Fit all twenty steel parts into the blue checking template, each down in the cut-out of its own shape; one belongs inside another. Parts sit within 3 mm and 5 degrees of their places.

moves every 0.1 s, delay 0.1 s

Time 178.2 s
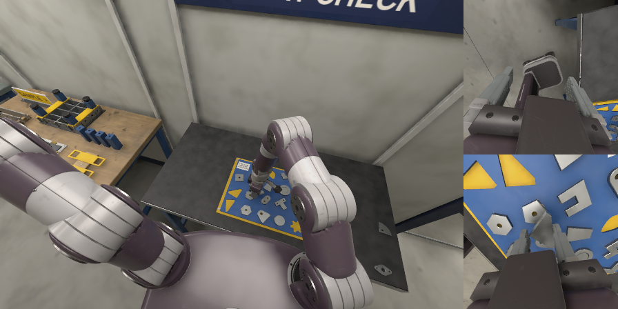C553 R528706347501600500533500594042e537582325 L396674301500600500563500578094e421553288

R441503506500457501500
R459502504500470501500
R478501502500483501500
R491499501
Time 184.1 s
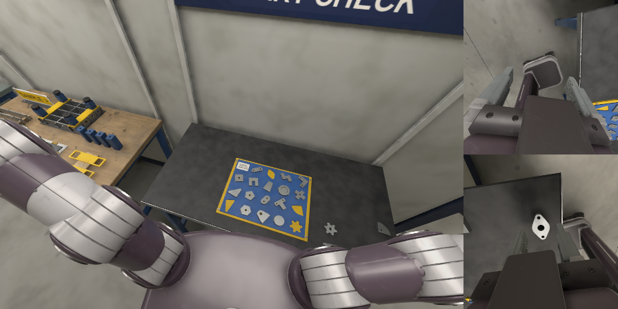C553 R655710270500600500476500403052e627590266 L396675302500600500563500578094e421554289

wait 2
R499499500
R499499501
R499499501
hold
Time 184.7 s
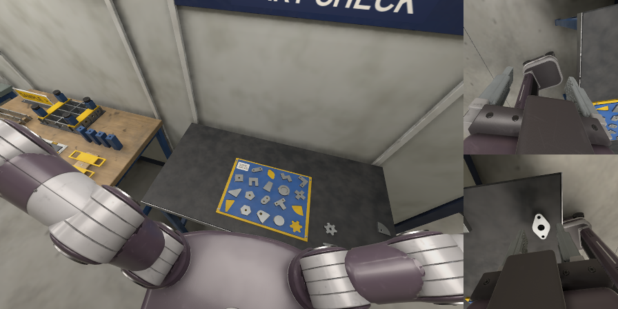C553 R655710270500600500476500403052e627589267 L396675302500600500563500578094e420554289

hold
R498506500
R496512500
R496516500
R497517500
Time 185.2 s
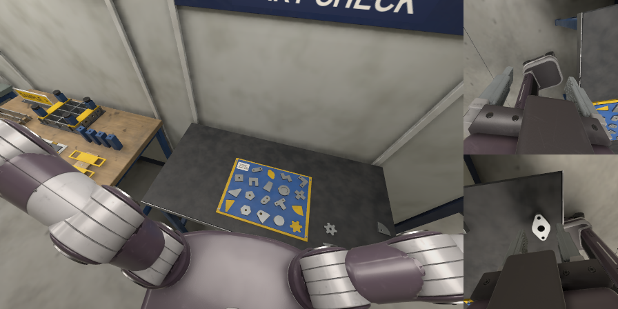C553 R655713270500600500476500403052e627592267 L396675302500600500563500578094e421554289

R499513500
R499507500
hold
R499500500
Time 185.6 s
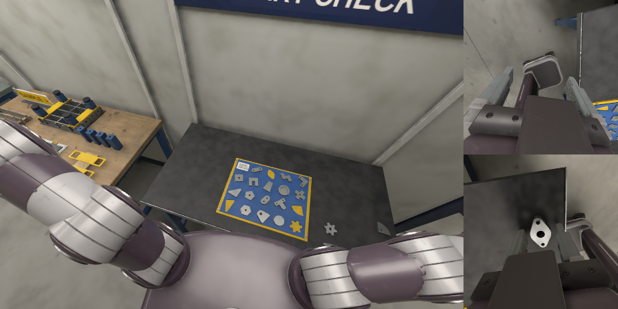C553 R654719270500600500476500403052e628597267 L396675302500600500563500578094e420554289

R500499500500499500476
hold
hold
hold
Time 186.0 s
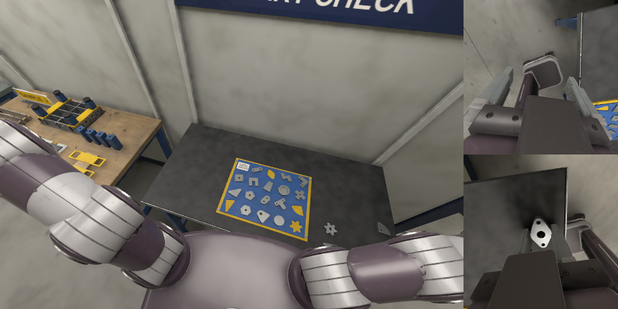C553 R654719270500600500477500403037e628597267 L396675302500600500563500578094e420554289

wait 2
R499494500
R499488500
R498482502
R494478506500497500500
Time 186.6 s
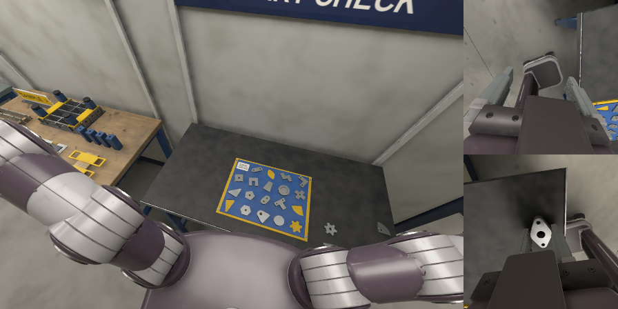C553 R654717270500600500477500403037e628595267 L396675302500600500563500578094e420554289

R484478518500490500500
R472481532500484500500
R461487544500478500500
R455493552500474501500
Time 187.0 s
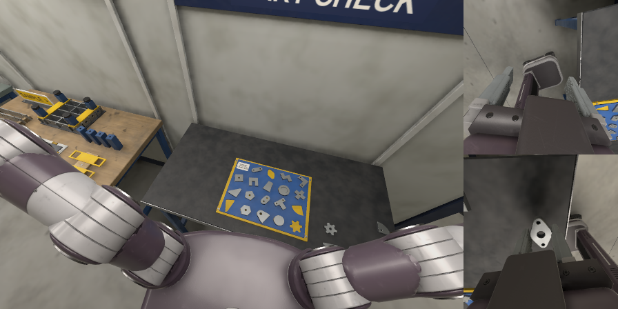C553 R647708278501600500490500401037e624586273 L396674302500600500563500578094e420554289

R452496555500472501500
R452497555500471501500
R452497554500471501500
R452497555501472500500
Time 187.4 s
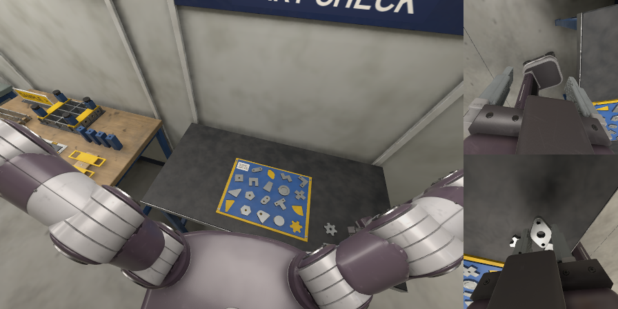C553 R628706299501600499529499404037e614581292 L396675301500600500563500578094e421554289

R451498555501472500500
R451499555500471501500
R452499555500471501500
R452500555501472501500
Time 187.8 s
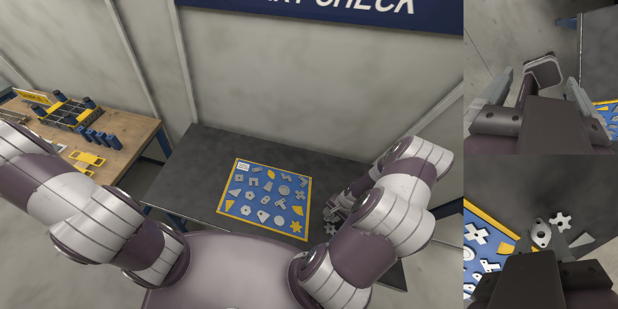C553 R608705322501600499565499424037e597580310 L396675301500600500563500578094e421554289

R451501554501472501500
R452501554501472501500
R452501554501471501500
R452501555501471501500
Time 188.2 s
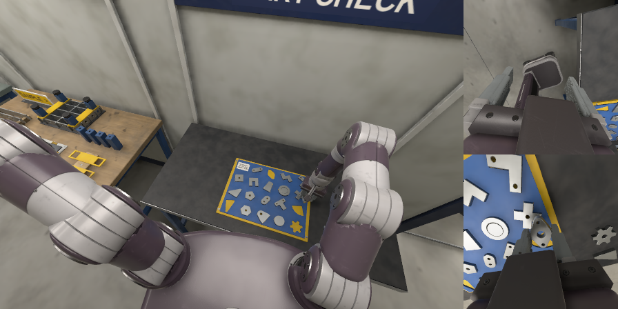C553 R588706345501600499590499456037e579583323 L396675301500600500563500578094e421554288

R452502554501472501500
R453503553501472501500
R455503551501473501500
R460502545501476501500
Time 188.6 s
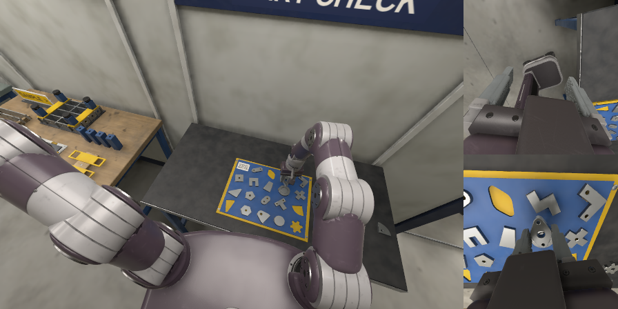C553 R568707367500600499600499496037e563591331 L396675301500600500563500578094e421554288

R473501531501484500500
R485500517501491500500
R494499507501496501500
hold
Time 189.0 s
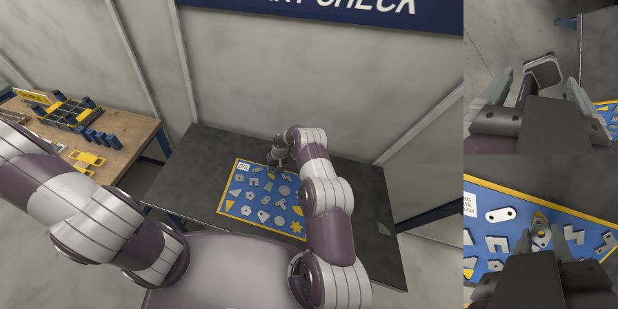C553 R556708381501600500598499521037e555599334 L396675301500600500563500578094e421554288

R502499499
hold
hold
hold
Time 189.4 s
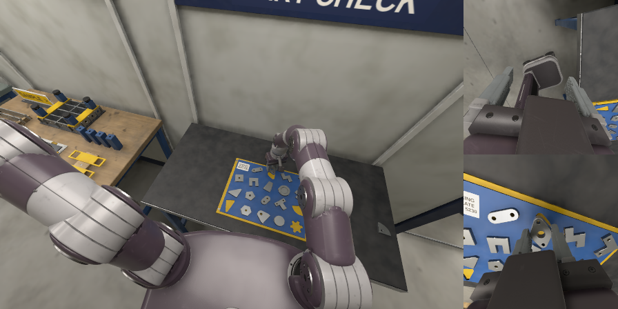C553 R555708382500600500597500522037e555600334 L396675301500600500563500578094e421554288

hold
hold
R502499498
hold
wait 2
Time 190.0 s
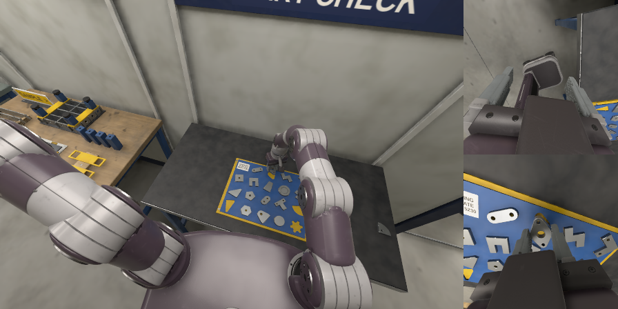C553 R556708381500600500597500522037e555600334 L396675301500600500563500578094e421554288

R501505496
R501512493500499500500
R501515494
R501513497
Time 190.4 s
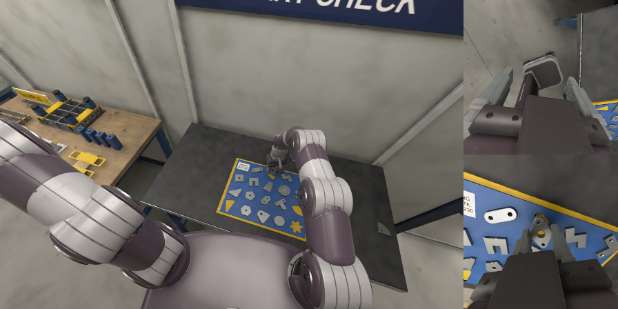C553 R556711380500600500597500523037e555601334 L396675301500600500563500578094e421554288

R501509498
R501505499
R501503499
R500503499
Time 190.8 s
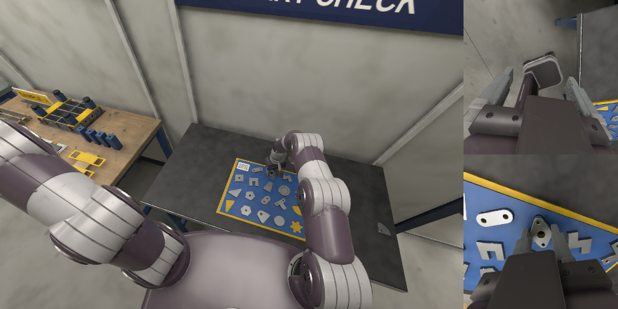C553 R556715380500600500597500523037e555605335 L396675301500600500563500578094e421554288

R500502499
hold
R501500499
hold
R501499499
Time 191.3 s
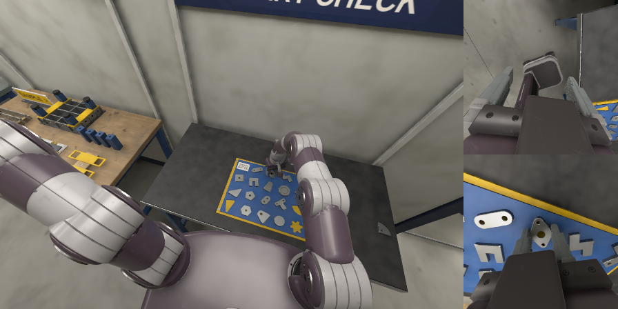C553 R556717380500600500597500523037e555606335 L396675301500600500563500578094e421554288

hold
R501499499500500500510
hold
hold
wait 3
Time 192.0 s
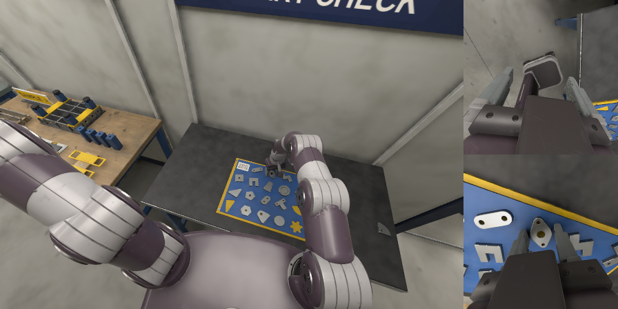C553 R556717380500600500597500523047e555606335 L396675301500600500563500578094e421554288

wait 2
R501496499
R501491499
R502486497
R504483492500501500500
R513483478500503500500
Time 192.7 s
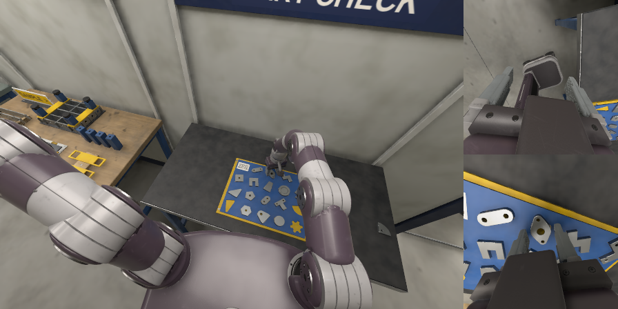C553 R556714379500600500597500523047e555603334 L396675301500600500563500578094e421554288

R522485463500505500529
R531489449500506500500
R536493441500507500500
R537496437499508500500
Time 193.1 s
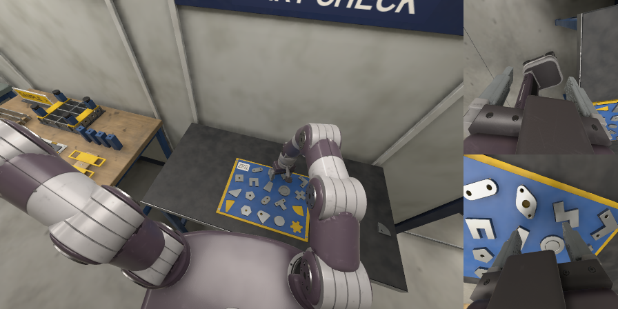C553 R565708366500600501599500517076e561590330 L396675301500600500563500578094e421554288

R538498436499509499500
R538500436499509499500
R538501436499508500500e540491481 Le501500500
R538502436499508500500
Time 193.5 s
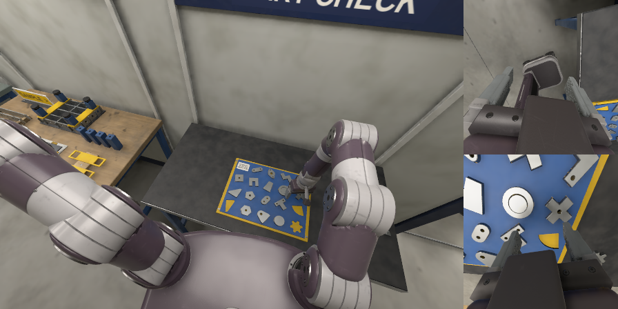C553 R580707340500600501600500505076e575582323 L396675301500600500563500578094e421554288

R538503436499508500500
R538504435500508500500
R538504436500508500500
R535505440499508499500
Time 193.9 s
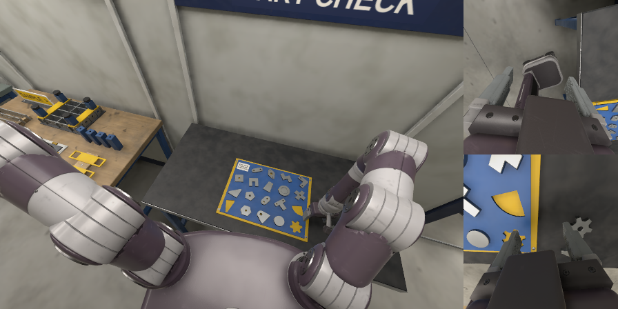C553 R596709314499600501600501493076e594582311 L396675301500600500563500578094e421555288

R530505447499507499500
R521503463499505499500
R512502479499503499500
R505501492
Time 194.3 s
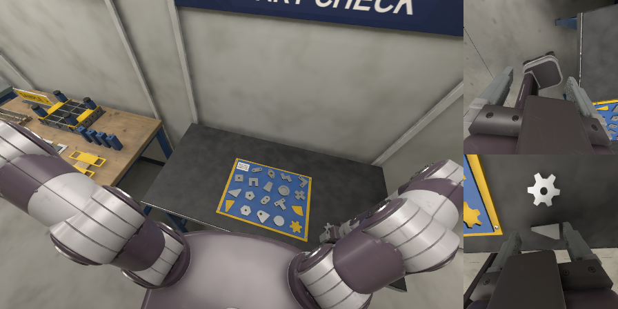C553 R608710293499600501599501484076e610583294 L396675302500600500563500578094e421555289

hold
hold
hold
hold
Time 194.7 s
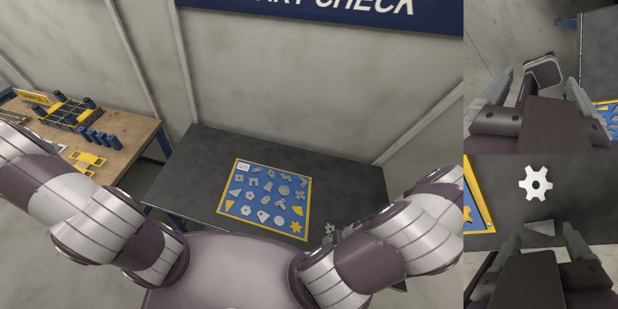C553 R609711291500600500598500483076e611584292 L396675301500600500563500578094e421555288

hold
R499506499500501500500
R498512499
R498516500500501500500
